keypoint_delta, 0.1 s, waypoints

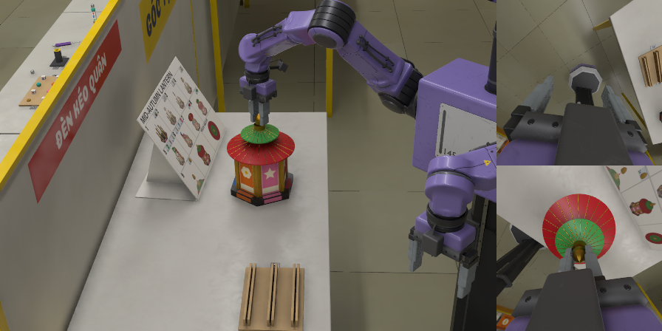R -17 1006 1817, 0 100 0, -75 0 66, 24. L 305 912 1027, 0 100 0, -69 0 73, 94. Base. Camera 1239, -3 54 84, 100 5 0

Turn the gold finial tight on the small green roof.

R500502500466499509532499491 L500500500 B500500500
